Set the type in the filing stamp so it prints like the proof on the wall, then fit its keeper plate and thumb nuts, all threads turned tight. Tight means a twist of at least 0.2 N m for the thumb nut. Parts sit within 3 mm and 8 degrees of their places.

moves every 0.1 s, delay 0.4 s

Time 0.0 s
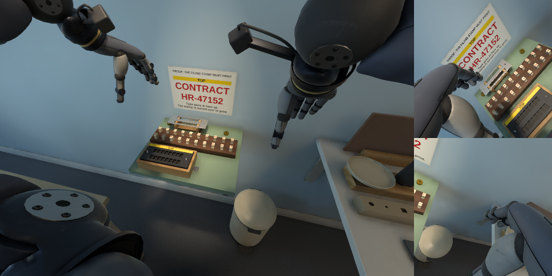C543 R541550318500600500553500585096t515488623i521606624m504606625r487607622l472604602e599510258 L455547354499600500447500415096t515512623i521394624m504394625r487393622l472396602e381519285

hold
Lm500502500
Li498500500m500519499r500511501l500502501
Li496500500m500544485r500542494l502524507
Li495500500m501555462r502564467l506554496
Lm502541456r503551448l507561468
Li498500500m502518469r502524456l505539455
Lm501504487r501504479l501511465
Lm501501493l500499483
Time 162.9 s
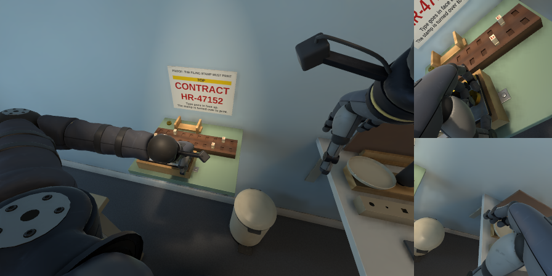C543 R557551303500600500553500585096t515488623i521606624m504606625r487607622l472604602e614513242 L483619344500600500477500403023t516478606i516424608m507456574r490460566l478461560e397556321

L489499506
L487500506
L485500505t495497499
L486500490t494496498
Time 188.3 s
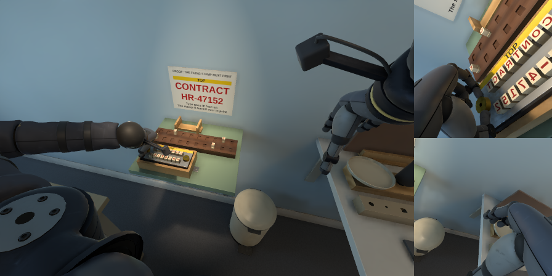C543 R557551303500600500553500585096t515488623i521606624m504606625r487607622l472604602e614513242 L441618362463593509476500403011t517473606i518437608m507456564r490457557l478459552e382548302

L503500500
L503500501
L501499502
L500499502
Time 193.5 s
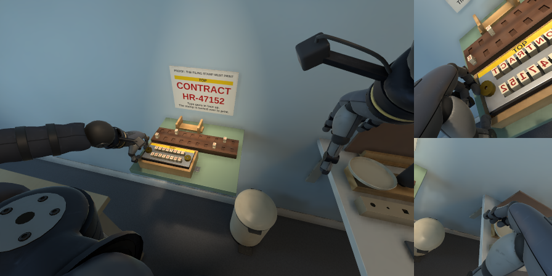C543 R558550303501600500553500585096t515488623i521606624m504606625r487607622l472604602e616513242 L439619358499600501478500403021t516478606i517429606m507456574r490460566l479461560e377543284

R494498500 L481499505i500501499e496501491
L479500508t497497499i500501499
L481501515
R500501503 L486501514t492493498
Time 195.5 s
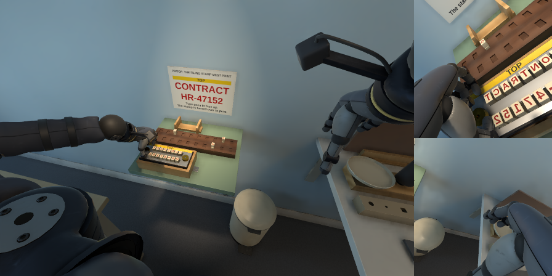C543 R557550303500600500553500585096t515488623i521606624m504606625r487607622l472604602e614513242 L444619365500600499474499403024t520482607i517429607m507456574r490460566l479461560e378545293

L486501487t492490496
L487501456t498496498
L497498464t501501500
L509498491t503503501
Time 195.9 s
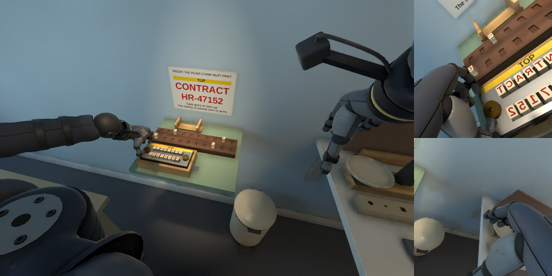C543 R557550303500600500553500585096t515488623i521606624m504606625r487607622l472604602e614513243 L438619369500600500475500403026t518483609i517428608m507456574r490460566l479461560e377546292

L515501505
L516502505
L519500498
L520500495
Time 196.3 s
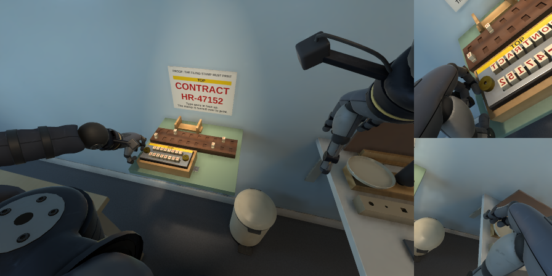C543 R557550303500600500553500585096t515488623i521606624m504606625r487607622l472604602e614513243 L435619357500600500475500403020t515476606i517428608m507456574r490460566l479461560e374543281

L517499511i501506499
L511500527
L500501524
L491501511i500499500
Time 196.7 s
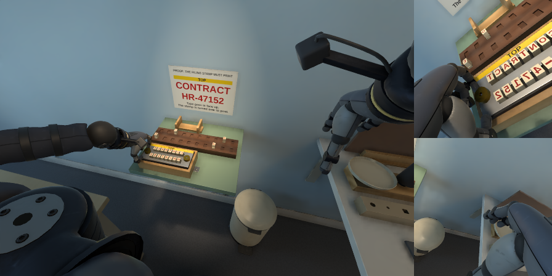C543 R557550303500600500553500585096t515488623i521606624m504606625r487607622l472604602e615513242 L441619357500600500476500403024t517478606i516422609m507456574r490460566l479461560e376544284

L486499506i500499500
L484500508t495496499
L484501515t493495498
L486501515t492493497e499503499
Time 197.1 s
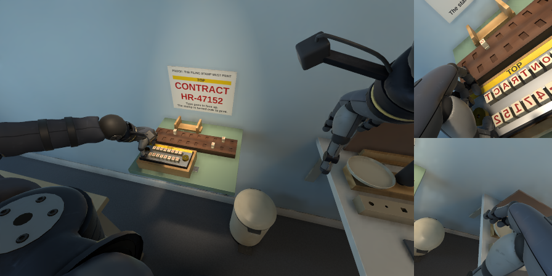C543 R557550303500600500553500585096t515488623i521606624m504606625r487607622l472604602e614513242 L444619365500600499475499403024t519481607i517429608m507456574r490460566l479461560e378546293

L487500486t494491496e492499476
L487500454t499497499
L497498463t501501501
L509498491t503502501
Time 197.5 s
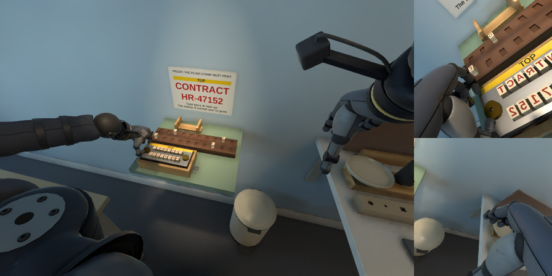C543 R557550303500600500553500585096t515488623i521606624m504606625r487607622l472604602e614513243 L439619368499600499475499403027t519484609i517428608m507456574r490460566l479461560e377545293

L515502505t502502501
L516503505t501501500
L519501499
L523500497i499497502
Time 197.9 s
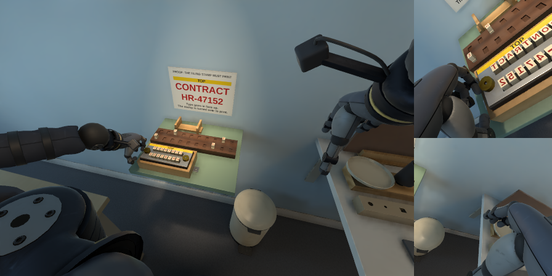C543 R557551303500600500553500585096t515488623i521606624m504606625r487607622l472604602e614513244 L435619357500600501475501403020t515477606i517428608m507456574r490460566l479461560e374544281

R505501498 L528501512
L527503526
R504501501 L506501524
R498499501 L489500509i500501500
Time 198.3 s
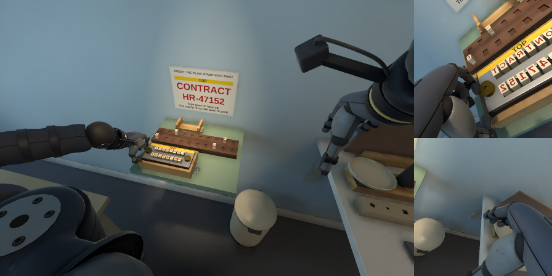C543 R558551303501600500553500585096t515488623i521606624m504606625r487607622l472604602e616513242 L439619358499600501478500403021t517478606i516427607m507456574r490460566l479461560e376545283

R495498500 L481499505
L481500509t495497499
L485500516
L488500514t493494497
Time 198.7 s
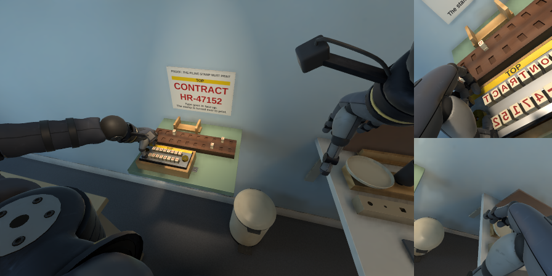C543 R557551303500600500553500585096t515488623i521606624m504606625r487607622l472604602e613513242 L444620365500600499475499403024t519480607i516427608m507456574r490460566l479461560e377547293

L488501486t495492496e493499478
L487501454t500498499e488494456
L497497464t502501501
L509498491
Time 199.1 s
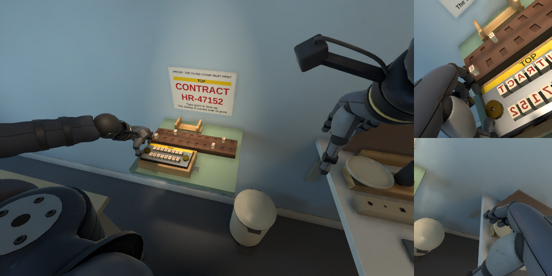C543 R557551304500600500553500585096t515488623i521606624m504606625r487607622l472604602e614513243 L438619369500600500475500403024t516481608i517428608m507456574r490460566l479461560e377546292

R501501502 L515502505
L516502505
L518501498
L519500493i500502500
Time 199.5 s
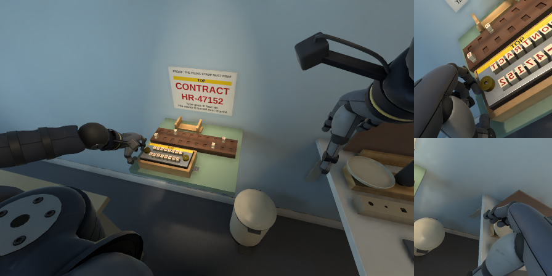C543 R557550304500600500553500585096t515488623i521606624m504606625r487607622l472604602e614513244 L435619357500600501475501403020t516477606i517428608m507456574r490460566l479461560e374544281

R503500496 L513500494
R501500498 Li501508498
R499499500 Li501508497
Li501509497
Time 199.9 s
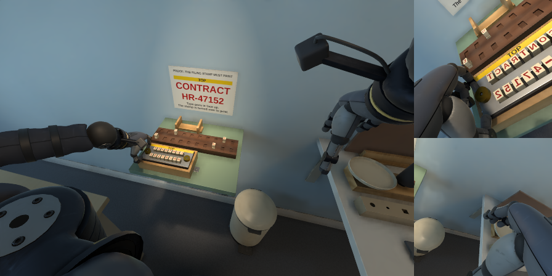C543 R557551303500600500553500585096t515488623i521606624m504606625r487607622l472604602e615513242 L441619357500600500476500403024t516478606i516422609m507456574r490460566l479461560e376545284

hold
L501500508i501509497
L505500525i502510497
L502500528
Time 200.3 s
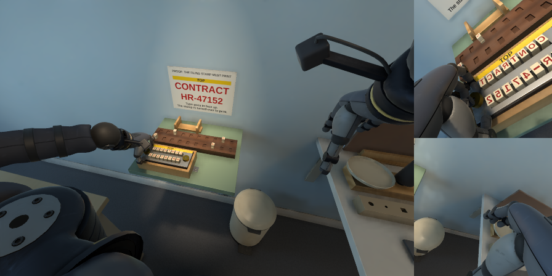C543 R557551303500600500553500585096t515488623i521606624m504606625r487607622l472604602e614513242 L443619357500600500475500403023t516478606i516424608m507456574r490460566l479461560e376545286

L496500515i499498501
L489499507i499495502
L485500508i499495502
L486501513t496495498
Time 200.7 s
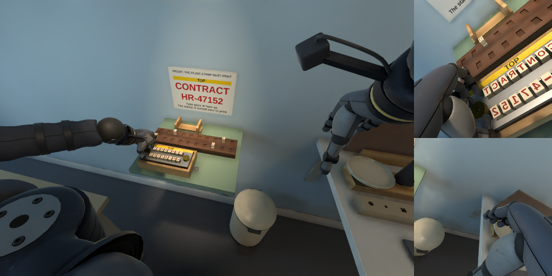C543 R557550303500600500553500585096t515488623i521606624m504606625r487607622l472604602e614513243 L444619364500600500475500403019t516479607i518433606m507456574r490460566l479461560e377546291

L488501519t495494497
L488501500t496493496e496501489
L487501461e488495459
L492498455t501501500
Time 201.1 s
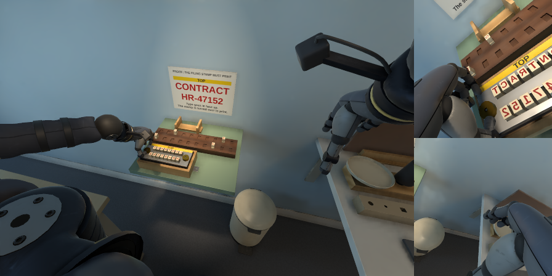C543 R557550303500600500553500585096t515488623i521606624m504606625r487607622l472604602e614513243 L440620366500600499475499403025t520482608i517429608m507456574r490460566l479461560e377546292

L504498481t502502501
L513500502
L516502506i500499500
L518502501
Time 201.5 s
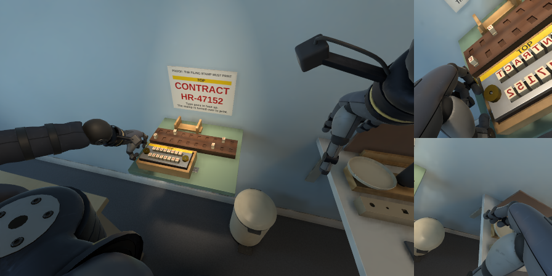C544 R557551303500600500553500585096t515488623i521606624m504606625r487607622l472604602e614513241 L434620358500600500475500403019t515476605i517429608m507456574r490460566l479461560e375545282

L521501495
L525501503i500499501
R505501498 L521501522i501505500
R502500500 L507500527i501504500
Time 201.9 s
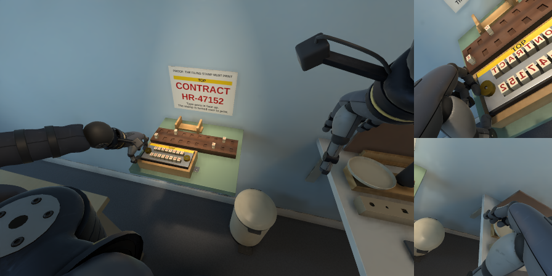C543 R558550303500600500553500585096t515488623i521606624m504606625r487607622l472604602e615513242 L438619358499600500476500403020t517478606i517430606m507456574r490460566l479461560e376545282

L493501514
R497499500 L486501505t499498500
R498500500 L483501506
L483501512t494496500
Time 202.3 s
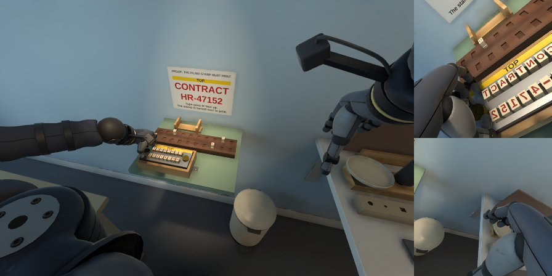C543 R557551303500600500553500585096t515488623i521606624m504606625r487607622l472604602e613513242 L444619364500600500475500403022t517479606i517427608m507456574r490460566l479461560e376547291

L485502518t492494499
L489502507t492492497
R500501504 L495502483t495491496e493499480
L498499469t500499499e493499475
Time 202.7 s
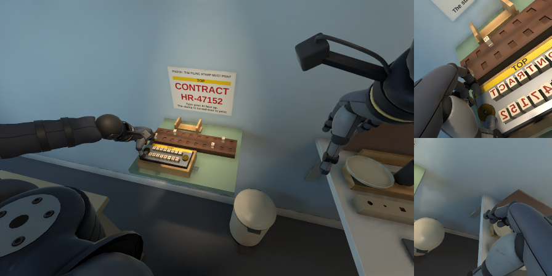C543 R557550303500600500553500585096t515488623i521606624m504606625r487607622l472604602e614513243 L440619367500600499475499403026t522483608i517428608m507456574r490460566l479461560e377546293

L501497475t502502501
L506500487i500500499
L510502495
L513502496t501501500i500502499
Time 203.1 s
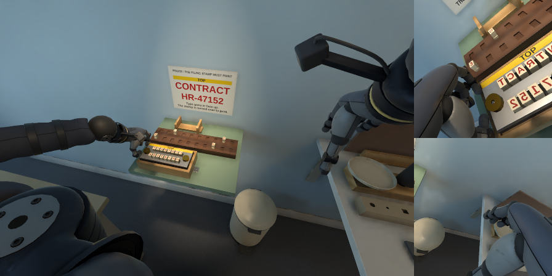C544 R557551303500600500553500585096t515488623i521606624m504606625r487607622l472604602e614513241 L437620362500600499475499403019t514476605i517428608m507456574r490460566l479461560e376546286

L515500493
L515499503i501505499
L512500523i501507499
L505501527
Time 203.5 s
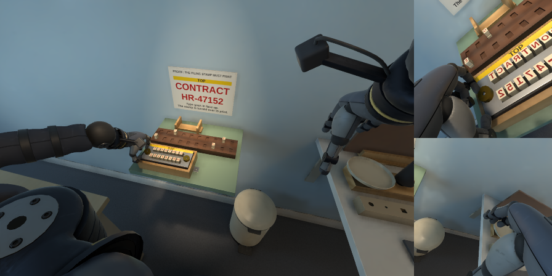C543 R557551303500600500553500585096t515488623i521606624m504606625r487607622l472604602e615513242 L439620358500600500475500403023t516478606i516425608m507456574r490460566l479461560e375546283

L495502515i500500501
L488500506t499497500
L485500507i500499500
L484500512t494495498
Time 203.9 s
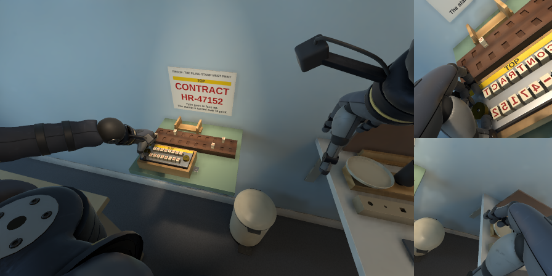C543 R557551303500600500553500585096t515488623i521606624m504606625r487607622l472604602e614513243 L444620364500600500475500403022t517479606i517429607m507456574r490460566l479461560e377547291

L486500519
L490500507t493492496e498503495
L495499481
L498499468t500499500
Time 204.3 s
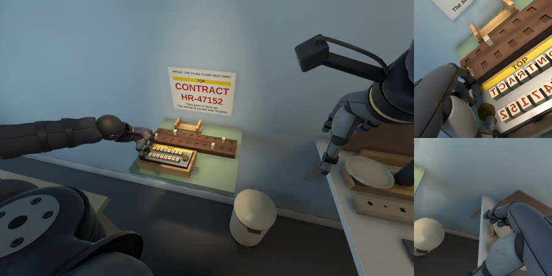C543 R557551303500600500553500585096t515488623i521606624m504606625r487607622l472604602e614513243 L440620367500600499475499403026t522483608i517429608m507456574r490460566l479461560e377547293

L501499475t502502501
L505500487
L510502495
L513502496
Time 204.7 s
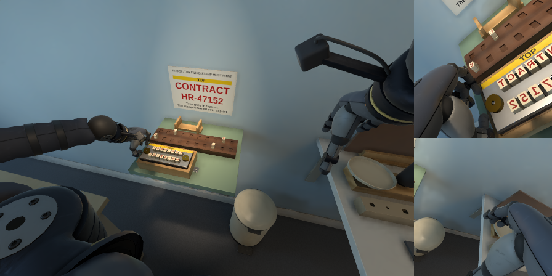C544 R557551303500600500553500585096t515488623i521606624m504606625r487607622l472604602e614513241 L437620362500600500475500403019t514476605i517428608m507456574r490460566l479461560e376547286

L517500493
L516500504i501505499
L515499522
L505500526
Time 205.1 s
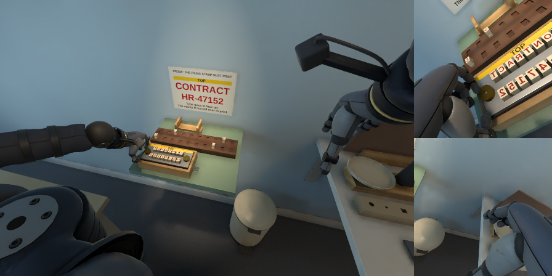C543 R557551303500600500553500585096t515488623i521606624m504606625r487607622l472604602e615513242 L439620358500600500476500403022t516478606i516426607m507456574r490460566l479461560e375546283

L495501514i499500500
L488500507
L485501508t497496499i500499500
L484501513
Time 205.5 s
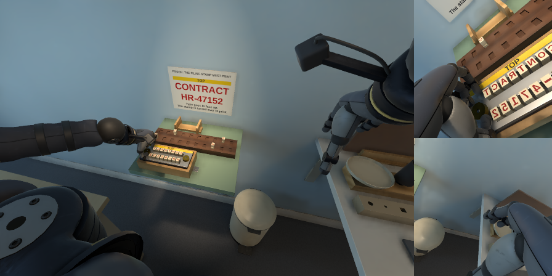C543 R557551303500600500553500585096t515488623i521606624m504606625r487607622l472604602e614513243 L444619364500600500475500403022t516479606i517429607m507456574r490460566l479461560e377547291

L485501519t493495498
L485501507t489492497
L485502485e491499475
L489503477t487488495
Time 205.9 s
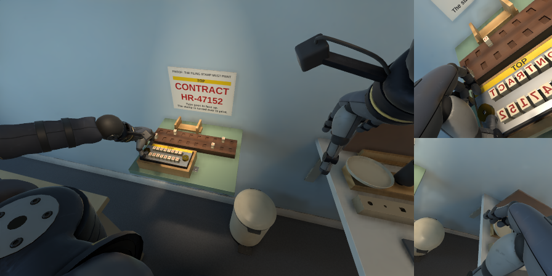C543 R557551303500600500553500585096t515488623i521606624m504606625r487607622l472604602e614513243 L441619366500600499475499403025t525482608i517428607m507456574r490460566l479461560e377547292

L500501480t497497499
L507500486t501502501
L511500492
L513500495i500501500
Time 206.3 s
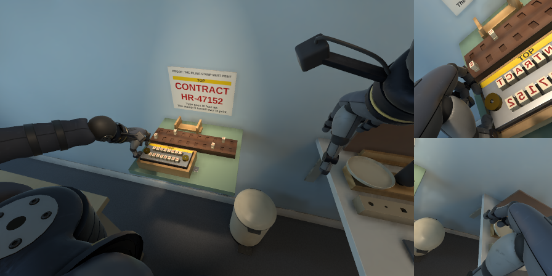C543 R557551303500600500553500585096t515488623i521606624m504606625r487607622l472604602e614513242 L437620362500600500475500403020t516477606i517428607m507456574r490460566l479461560e376546286

L517500494
L521500503i501504500
R505501498 L524500521i501506499
R505501499 L513500526i501506499
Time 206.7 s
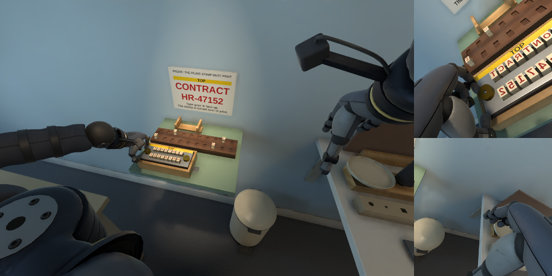C543 R557551303500600500553500585096t515488623i521606624m504606625r487607622l472604602e614513242 L438620358499600500476500403022t516477606i516425608m507456574r490460566l479461560e375546283

L496501514i500501500
L485501506i500499500
L482501506
R498500502 L481501511
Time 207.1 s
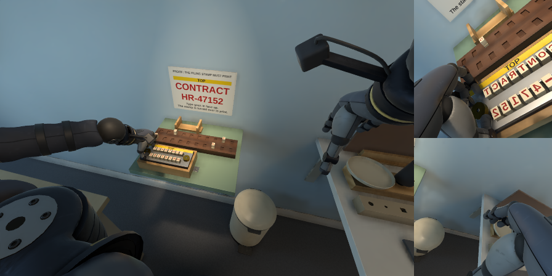C543 R557551303500600500553500585096t515488623i521606624m504606625r487607622l472604602e614513243 L444620363500600500475500403021t516478606i517428608m507456574r490460566l479461560e377547291

L481501517t490496498
L481501505t487494498
L481502483t482491496e492498475
L484504475t479491496e491499471
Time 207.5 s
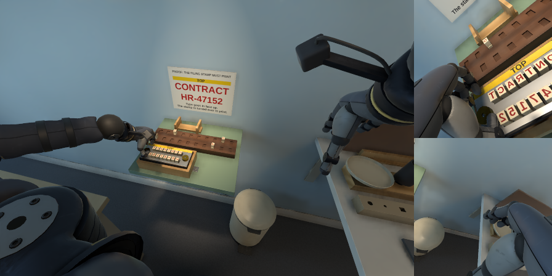C543 R557551303500600500553500585096t515488623i521606624m504606625r487607622l472604602e614513243 L442619367500600500474500403024t527481607i517428607m507456574r490460566l479461560e377547293

L497502480
R502500498 L507500488t501501501
L513500493t504503502
R502500500 L514500501t504503502
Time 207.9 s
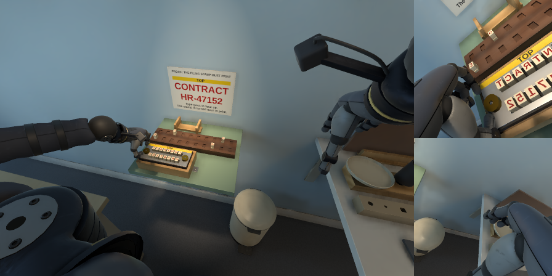C543 R557551303500600500553500585096t515488623i521606624m504606625r487607622l472604602e614513242 L436620362499600500476500403020t517477606i517428607m507456574r490460566l479461560e376547287

L514499509t502502501
L510498510i501504499
R502500499
R500500500 L499500501i499500500
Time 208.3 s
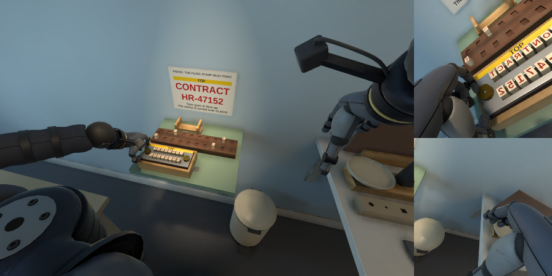C543 R557551303500600500553500585096t515488623i521606624m504606625r487607622l472604602e614513242 L438620359499600500476500403022t515477606i516425608m507456574r490460566l479461560e375547283

L498500500i499499500
hold
hold
L500501499500488500500
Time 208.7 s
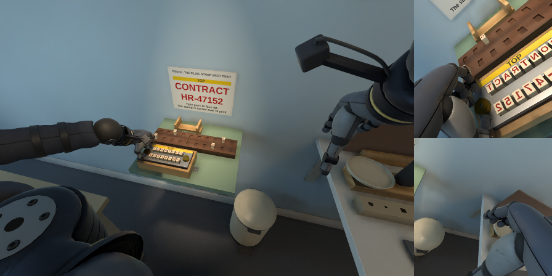C543 R557551303500600500553500585096t515488623i521606624m504606625r487607622l472604602e614513242 L442620362500600500475500403021t516479607i517429607m507456574r490460566l479461560e376547288

L498502498500477500500
L499501499500473500500
L500500500500475500500
L500500500500485501500
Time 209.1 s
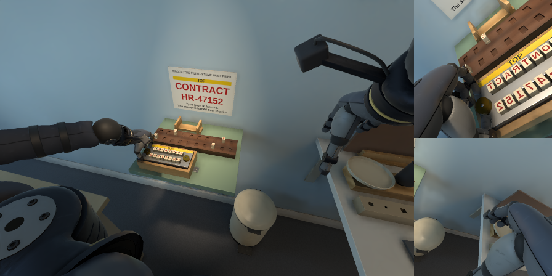C543 R557551303500600500553500585096t515488623i521606624m504606625r487607622l472604602e614513242 L441620362500600500477500403022t516478607i517428607m507456574r490460566l479461560e376547288

L500500500500495501500
L500500499500499500500
L500500499
hold
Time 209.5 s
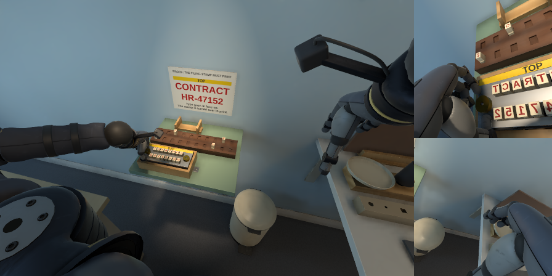C543 R557551303500600500553500585096t515488623i521606624m504606625r487607622l472604602e614513242 L441620361500600500514500401022t516478607i517428607m507456574r490460566l479461560e378549294

Lt501496500i501504500
Lt501495500i501505500
hold
Li500505501
Lt500499500i500505501
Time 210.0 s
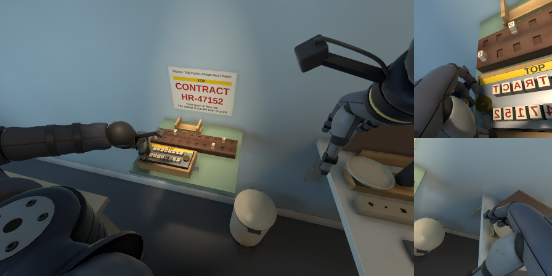C543 R557551303500600500553500585096t515488623i521606624m504606625r487607622l472604602e614513242 L441620361500600500517500401022t516478607i517428607m507456574r490460566l479461560e379549295

Lt500498500i500505500
Lt500497500i500500499
Lt500500499i500502499
Lt501492496i502511495m500501499r500500499l500500499
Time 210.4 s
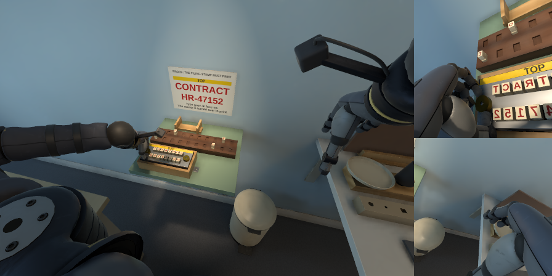C543 R557551303500600500553500585096t515488623i521606624m504606625r487607622l472604602e614513242 L441620361500600500516500401014t517474607i517433608m507456574r490460566l479461560e379549295

Lt502483492i504520490m500500497r500500497l500500497
Lt503476488i506524485l501500497
Lm500500497r500500497
Lt503475487i506525484m500500497r500500497l501499498
Li506525483m500500497l500500498
Lt503475486m500500497r500500497l500500498
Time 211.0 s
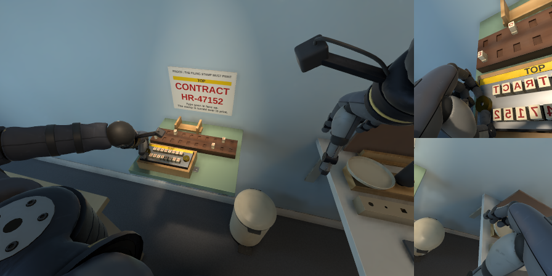C543 R557551303500600500553500585096t515488623i521606624m504606625r487607622l472604602e614513242 L441620361500600500516500401011t517472606i518436608m507456573r490460565l479461558e379549295

L500501500500501500500m500500497r500500497l500500498
L500501500500510500500
L500501500500520500500m500500497r500499498l500499498e494500485
L500501500500523500500
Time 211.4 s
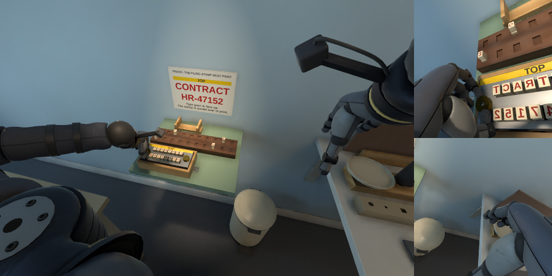C543 R557551303500600500553500585096t515488623i521606624m504606625r487607622l472604602e614513242 L441620361500600500516500401010t517471607i517436609m507456569r490460561l479460555e379549295

L501500500500520500500
R501500500 L502500500500512500500m500499498r499499499l500499499
hold
hold
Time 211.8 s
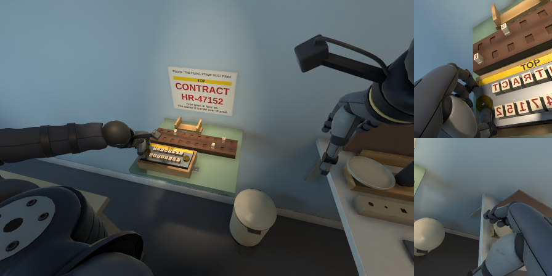C543 R557551303500600500553500585096t515488623i521606624m504606625r487607622l472604602e614513242 L441620361500600500501500400009t520470607i517436609m507456565r490460558l479460553e377548292

L502501500500511500500t496477486r500499499l500499499
L502501500500520500500
L502500501500521500500
L502500501501519499500
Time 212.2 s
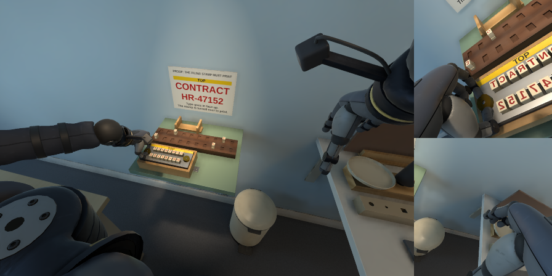C543 R557551303500600500553500585096t515488623i521606624m504606625r487607622l472604602e614513242 L441620361500600500483500402009t523470607i517436609m507455563r490459557l478459552e377547289

L502500500501512499500
Lt495477486i506526482r500499500
hold
hold
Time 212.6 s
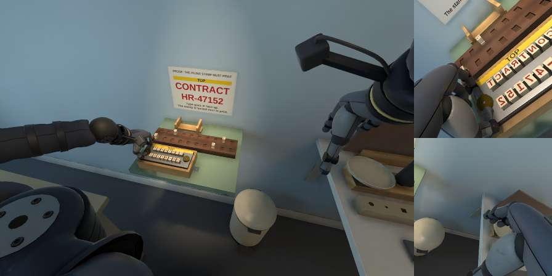C543 R557551303500600500553500585096t515488623i521606624m504606625r487607622l472604602e614513242 L441620362499600499462499408009t523470607i517436609m507455562r490458556l478458551e376546287

L502501500500509500500e499502499
L502501500500516500500
L502501500500517500500
L502500500500515500500
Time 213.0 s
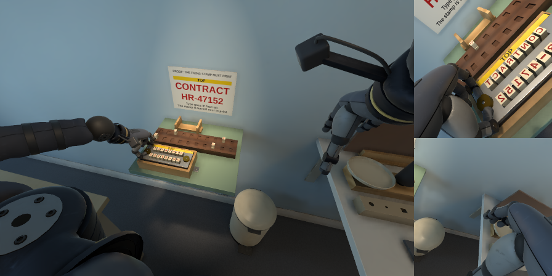C543 R557551303500600500553500585096t515488623i521606624m504606625r487607622l472604602e614513242 L441620362500600500453500412009t523470607i517436609m507455562r490457556l478458551e376545286

L502500500501510500500
Lt494477485i506526480
hold
hold
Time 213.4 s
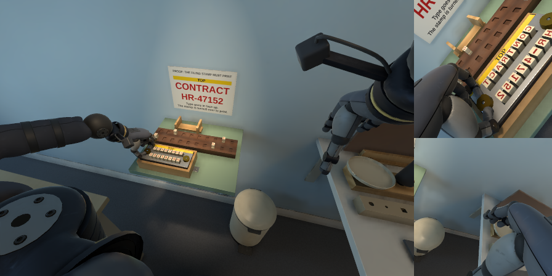C543 R557550303500600500553500585096t515488623i521606624m504606625r487607622l472604602e614513242 L441620362500600500439500421009t523470607i517436609m507455562r490457556l478458551e376545287

Lt497488494i503515492
Lt501500500i500501500
Lt500502500i500499500
Lt500503500i500497500
Lt499504500i499496500
